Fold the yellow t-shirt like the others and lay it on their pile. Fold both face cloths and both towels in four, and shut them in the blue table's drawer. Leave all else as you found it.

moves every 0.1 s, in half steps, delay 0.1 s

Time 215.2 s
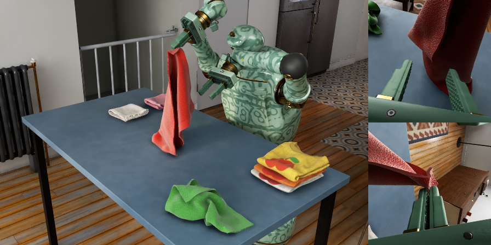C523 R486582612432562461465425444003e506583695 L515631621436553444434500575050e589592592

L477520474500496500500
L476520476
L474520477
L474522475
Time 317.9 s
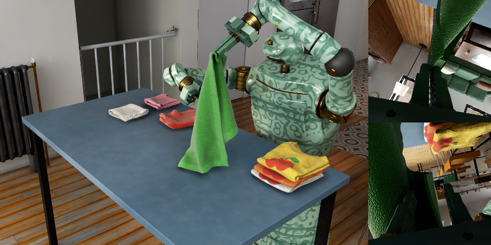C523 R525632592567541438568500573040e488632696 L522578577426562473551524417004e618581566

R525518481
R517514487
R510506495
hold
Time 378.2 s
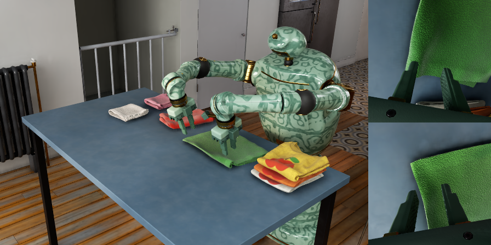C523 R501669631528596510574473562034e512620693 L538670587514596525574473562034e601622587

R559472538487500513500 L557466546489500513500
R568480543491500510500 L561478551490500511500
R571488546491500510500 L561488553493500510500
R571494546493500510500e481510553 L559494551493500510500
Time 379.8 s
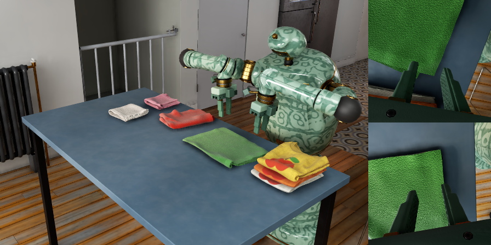C523 R540664657507599492577500564034e501619724 L570664614494599508576500565034e632623569

B500501486
B499502475
B498503465
B498503456
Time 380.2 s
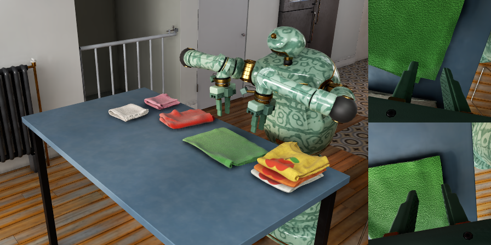C523 R538664662506599492580500560034e503619733 L565664617494599509580500560034e623623570

B498504448
B498505440
B498505434
B498505428
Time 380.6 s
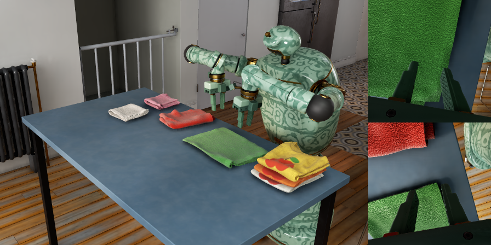C523 R533664679505599491589500546034e510619756 L552664630496599509588500547034e600623575

B497506424
B497506421
B497506419
B497506419
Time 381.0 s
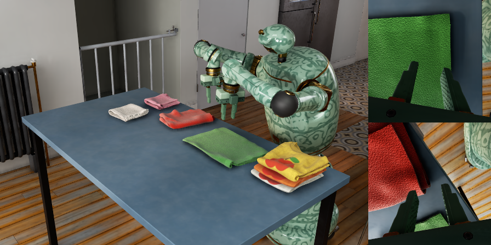C523 R530664704503599490597500525034e527619785 L539664652498599510597500525034e572622587

B497506420
B498506422
B498506426
B497505431
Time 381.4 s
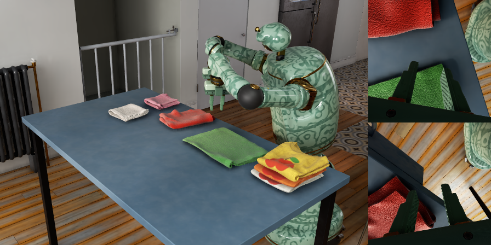C523 R534664730500599490600500501034e549619809 L529664677500599510600500501034e547622606

B497504437
B498504444
B499504452
B499503461
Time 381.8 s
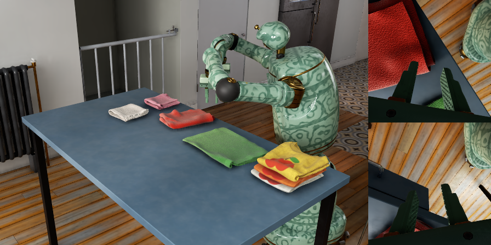C523 R541664749498599490598500483034e569619823 L527664698502599510599500483034e532622623

B499502471
B499501481
hold
hold
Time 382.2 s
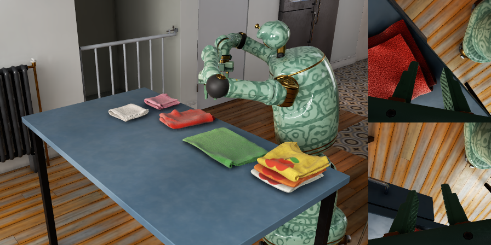C523 R545664756498599490597500475034e576619827 L527664707503599510597500476034e527622630

hold
hold
hold
R494502504501494504496
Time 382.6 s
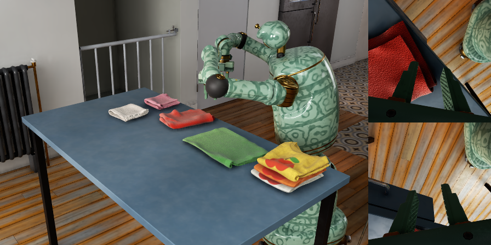C523 R545664756498599490597500475034e576619827 L527664706503599510597500476034e527623630

R486506510499488510500
R477510518498482514500
R470512522498478518500
R467512523498476520500
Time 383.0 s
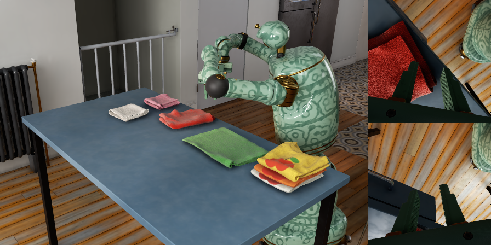C523 R540666759489599488599509487030e579621830 L527664706503599510597500476034e527623630

R467514523498476520500
R468514521500476521500
R470514520500476521500
R470512520497476522500
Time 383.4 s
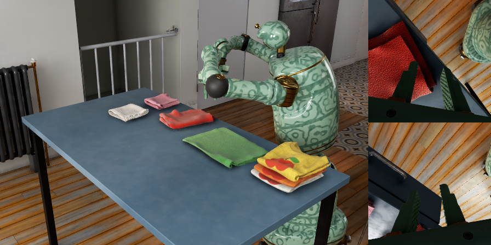C523 R533669764478596485597522503030e582624833 L527664706503599510597500476034e527623630

R471512518497476522500
R472514516498476520500
R472514514498476520500
R474514515498476520500
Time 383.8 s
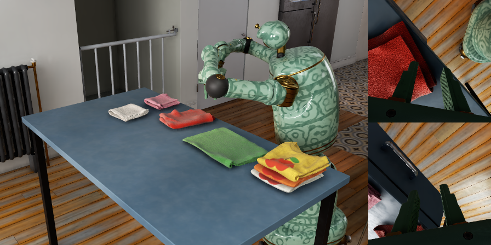C523 R526673768466591477590539522030e588630838 L527664706503599510597500476034e527623630

R475512511498476520500
R476512509500476521500
R479514508500476521500
R479514506498476520500
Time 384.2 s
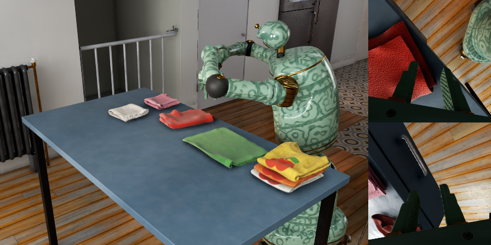C523 R521676770457585470577552537030e592635841 L527664706503599510597500476034e527623630

R480514502497474522500
R483514501498476520500
R481518500498478518500
R467538498495486515500
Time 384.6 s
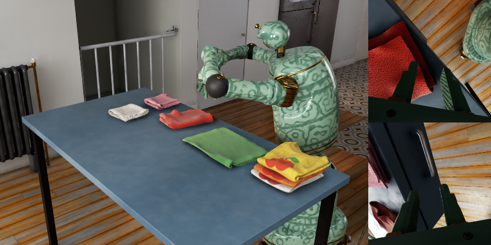C523 R516679771451578460561563548030e595640843 L527664706503599510597500476034e527623630

R456560494494496511500
R452570491493500508500
R456570488494500506500
R466558487496500505500
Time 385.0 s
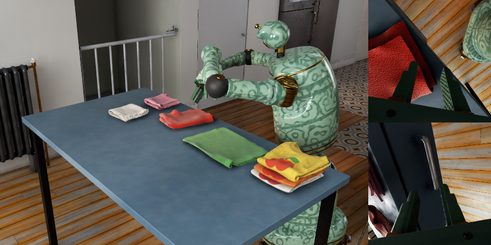C523 R506693769448572455555569547030e591649840 L527664706503599510597500476034e527623630

R478544489496502505500
R489522494
hold
hold
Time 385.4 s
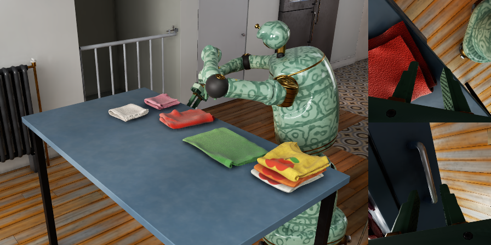C523 R503699768446570454554571545030e589653838 L527664706503599510597500476034e527623630

hold
R495508496
R486518491
R479528487
R473534485
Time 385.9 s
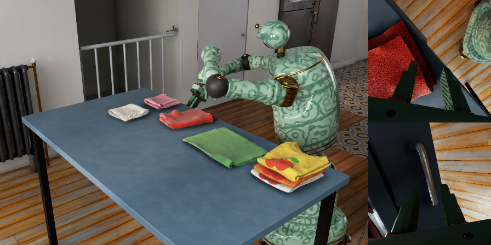C523 R501702767446571454554571545030e587655836 L527664706503599510597500476034e527623630

R471536480
R471536478
R476528482502500501500
R486520485
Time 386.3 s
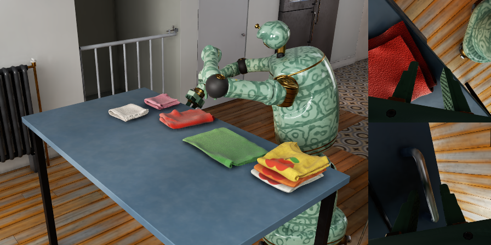C523 R495710762446571454554571545030e581659830 L527664706503599510597500476034e527623630

R494510492
hold
hold
hold
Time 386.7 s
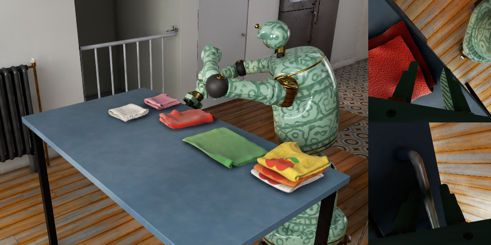C523 R493712761446571455554571546030e580660829 L527664706503599510597500476034e527623630

R502498501500500500470
hold
hold
hold
R502502501
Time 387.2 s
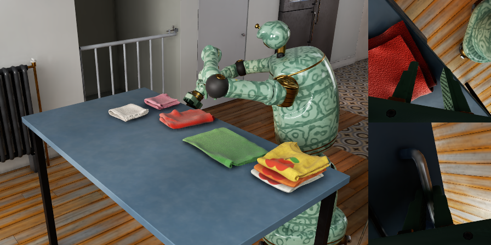C523 R493711761446571455554571546012e580660829 L527664706503599510597500476034e527623630

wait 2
R507502504
R510502507
R515502511
R520502515
R524502518
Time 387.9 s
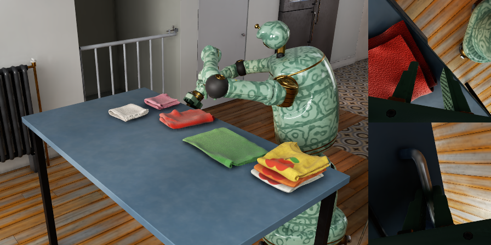C523 R494711761446570455554571546012e580660830 L527664706503599510597500476034e527623630

R525502519
R527502521
R530502524
R533502528e530488524
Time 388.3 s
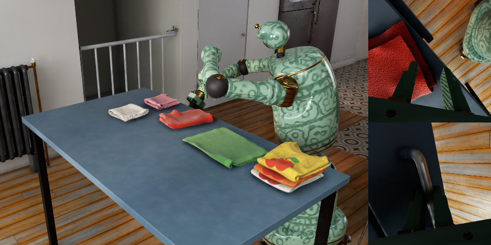C523 R498711765445570455554571546012e585660833 L527664706503599510597500476034e527623630

R538502531
R543502535
R545502538
R547502538
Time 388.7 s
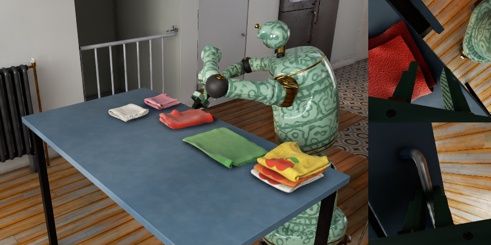C523 R506711771445570454553571546012e594657840 L527664706503599510597500476034e527623630

R548502541
R548502541
R548502541
R546502540
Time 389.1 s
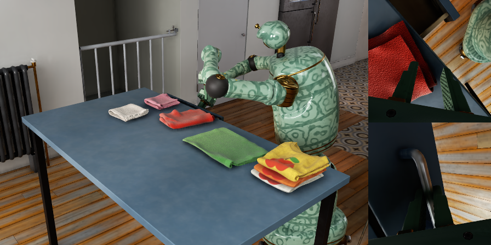C523 R514711778445570454553571546012e602656843 L527664706503599510597500476034e527623630

R545502538
R541502536
R540502534501502498500
R534502530
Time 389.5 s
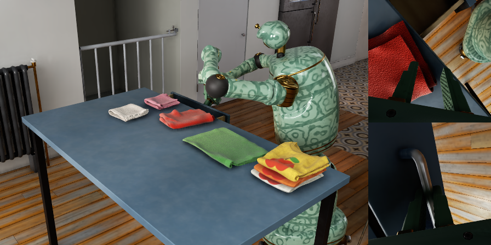C523 R522711785445570454553571546012e611653847 L527664706503599510597500476034e527623630

R527502526
R518502516
hold
R504502506
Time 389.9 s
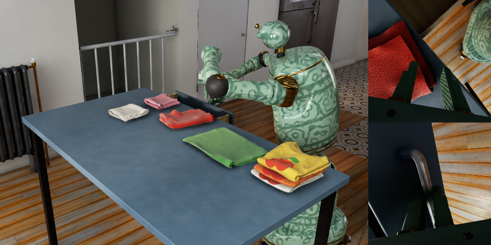C523 R527711789445570454553571546012e617652849 L527664706503599510597500476034e527622630

hold
R506502506501500498504
R513502513
R523502520
R529502526
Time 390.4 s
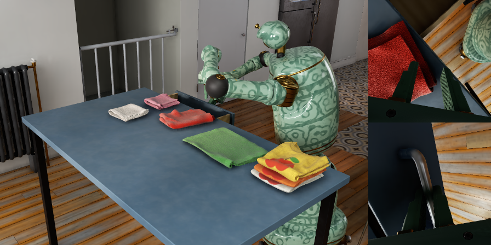C523 R529711791446570454553571546012e620651849 L527664706503599510597500476034e527622630

R531502529
R529502526501502498500
R526500523
R518500516
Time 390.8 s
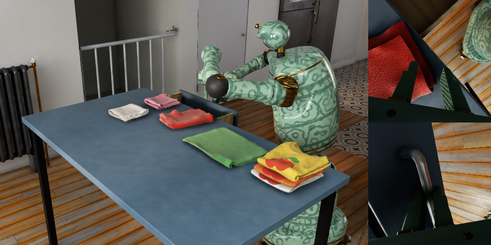C523 R534711795446570454553571546012e625649850 L527664706503599510597500476034e527622630

hold
hold
hold
R509500511
R518500516
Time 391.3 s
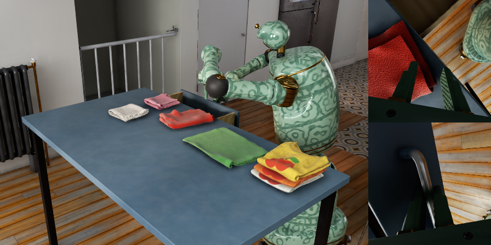C523 R535711796446570454553571546012e627648850 L527664706503599510597500476034e527622630

R522500522
R524500523
R522500522
R521500519
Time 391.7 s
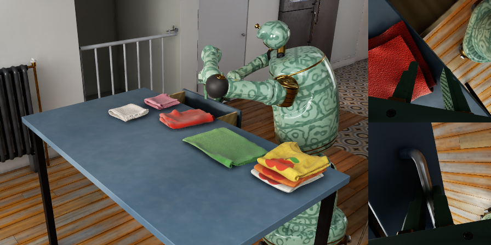C523 R539712799446570454553571546012e631647850 L527664706503599510597500476034e527622630

R514500515
hold
hold
hold
R509500511
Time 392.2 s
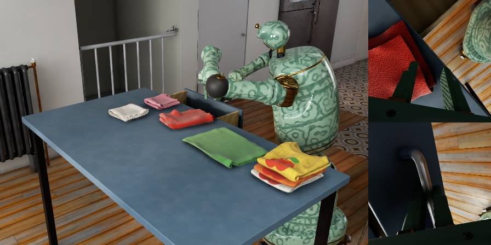C523 R541712801446570454554571546012e633646850 L527664706503599510597500476034e527622630

R517500518
R522500522
R520500521
R514500515
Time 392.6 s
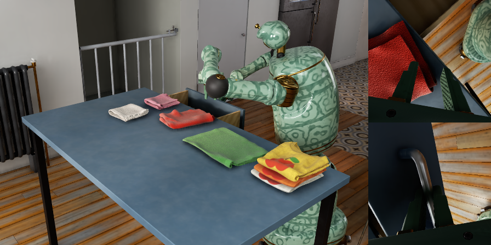C523 R544712803446570454553571546012e637644850 L527664706503599510597500476034e527622630

hold
hold
hold
R511500512
R517500518
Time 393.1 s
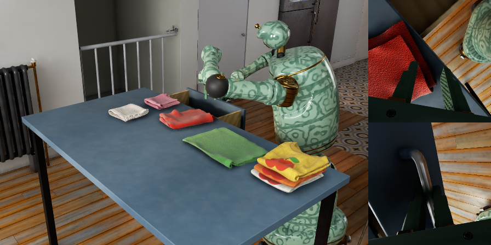C523 R545712804446570454553571546012e638644850 L527664706503599510597500476034e527622630

R522500522
R520500521
R514500515
hold
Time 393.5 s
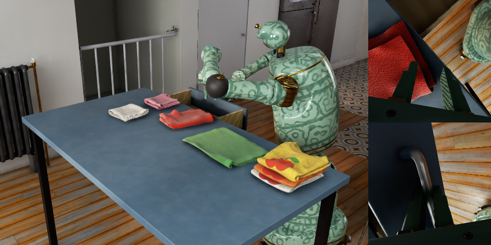C523 R548712807446570454553571546012e641642850 L527664706503599510597500476034e527622630

R504500508
hold
R506500508
R510500514
R517500518
R520500521
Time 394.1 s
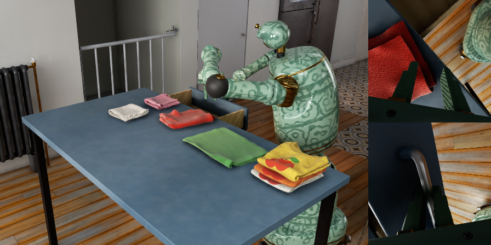C523 R549712808446570454553571546012e643641850 L527664706503599510597500476034e527622630

R520500521
R515500518
R507500511
hold
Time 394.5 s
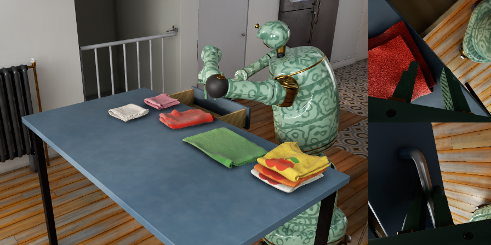C523 R552712810446570454553571546012e645640849 L527664706503599510597500476034e527622630

hold
R509500511
R517500518
R520500521
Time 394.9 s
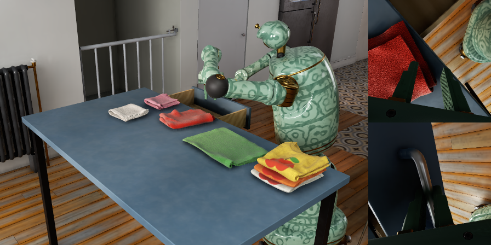C523 R554712811446570454553571546012e646639849 L527664706503599510597500476034e527623630

R519500521
R512500514
R507500511
hold
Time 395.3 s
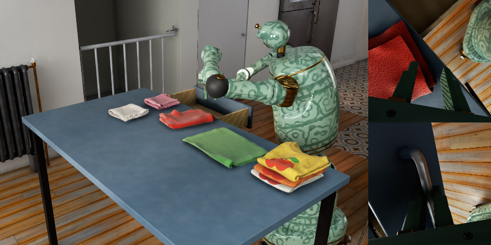C523 R556712813446570454553571546012e648638848 L527664706503599510597500476034e527622630

hold
R511500512
R517500518
R520500521
R519500521
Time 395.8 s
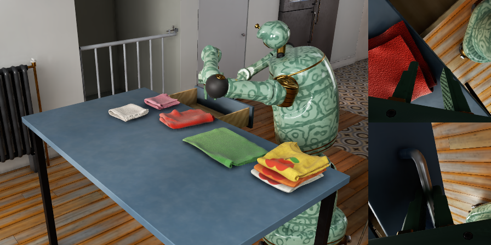C523 R558712815446570454553571546012e650637848 L527664706503599510597500476034e527622630

hold
hold
hold
R504500508500502500518
hold
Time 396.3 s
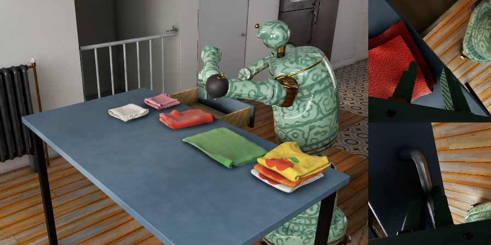C523 R559712816446570454553571546012e651637848 L527664706503599510597500476034e527622630

hold
hold
hold
hold
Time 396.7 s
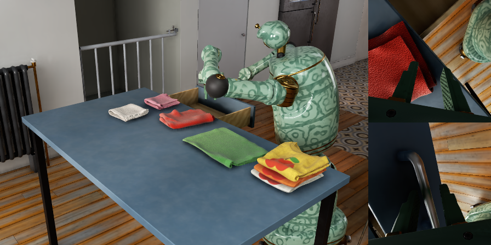C523 R560712817446570454554571545030e652636848 L527664706503599510597500476034e527622630

hold
R513492511 L500498500500500500513
R525482521e528490490
R527464521501500498500e536488486 L503498499500496500500
R520448515503500497500 L502500501500490500500
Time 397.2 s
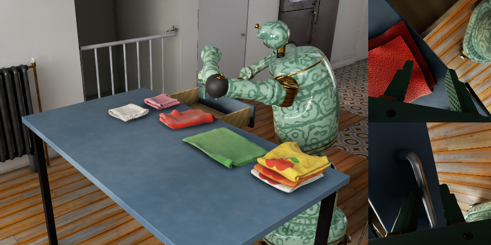C523 R563709820446571454554571545030e657634846 L527664706503599510597500476047e527623630

R512446508506500496500 L497500503498480499500
R504450501506500494500 L493498508498472499500
R502448494505500491500 L489498515498468499500
R501444492507500490500 L488498519498468499500
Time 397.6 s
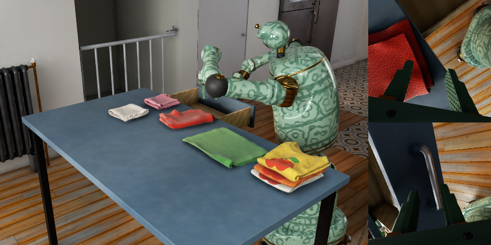C523 R565698821449575458557566548030e661630844 L526664708502600509600499492047e527623632

R499440491507500490500 L485496520498468499500
R499440489507498492500 L484496522499468497500
R500444487507498492500 L484496522499470497500
R499450485509496492500 L485496520498470499500
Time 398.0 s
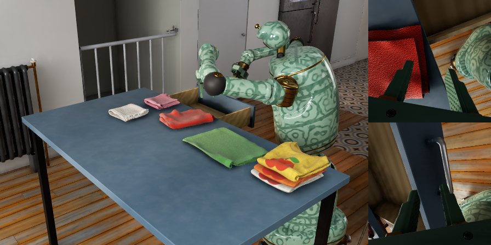C523 R565687819454580461561560552030e662629843 L523664712501600508599498514047e525622637

R495460482513490494500 L486498518500468500500
R493466475514486494500 L488498517500468500500
R490468465513484492500 L488498517498468499500
R488468458513482492500 L486496518498468499500
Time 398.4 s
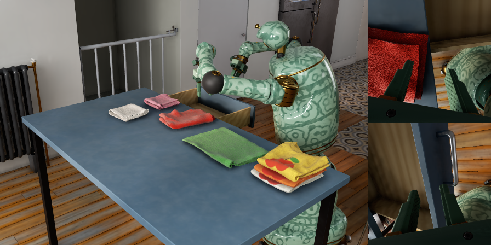C523 R564678815461586466561552560030e658629845 L520663716500600507593497536047e524622641

R484466451514482494500 L485496520498468499500
R480466445514484494500 L485496520498468499500
R479468441515484492500 L484498522498468499500
R479470436515484492500e381536510 L484498522498468499500
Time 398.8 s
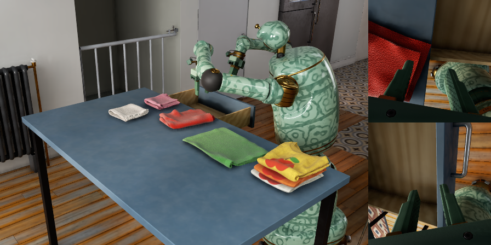C523 R561671805469591472555541572030e643636850 L516663720499600505582498558047e524622647

R478470432515484492500e374520499 L485498520498470499500
R478472430515484492500 L486496518498470499500
R480478431515484492500 L488496517500468500500
R480482433515484492500 L489496515500468500500
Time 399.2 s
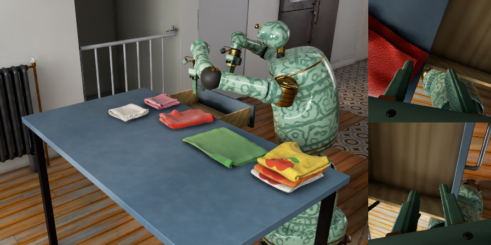C523 R556664789479596480547528584030e609640848 L512662725499600503563498577047e523621654

R481486435515484492500 L491498514498468499500
R483490436514484494500 L493498510498470499500
R483496429510486495500 L493498510498476499500
R483498421508488496500 L494496511500484500500
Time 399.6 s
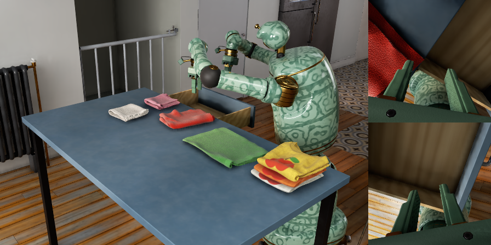C523 R551662775486598489538516591030e588635839 L510662728499600501544499590047e523621658

R483500417507490498500 L494498511500488500500
R484498413507492498500 L495498509500488500500
R484498413507492498500 L496498507500488500500
R486500413507490498500e433488420 L496498507500488500500
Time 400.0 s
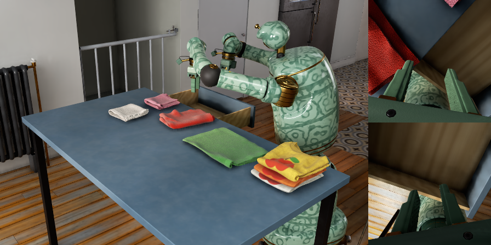C523 R547662757489599494532509594030e570631824 L509662731499600501535499594047e524621661

R486500413505490497500e441490416 L496498507500488500500
R488498414505490497500e449488416 L496498505500488500500
R490498415507490498500e456484414 L499498504500488500500
R489498417507492498500 L499498502498490499500
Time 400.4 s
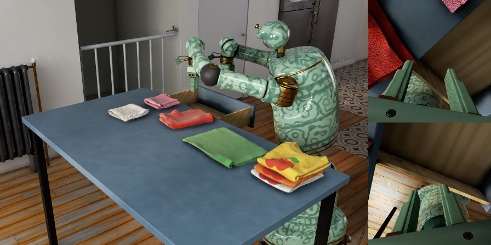C523 R545662741492600498526504596030e561629810 L508662732500600501527500596047e524621662

R493500430504494499500 L500498500498492499500
R495498450502494501500 L500498500500494500500
R498498474
R501498492498500499500 L502498501
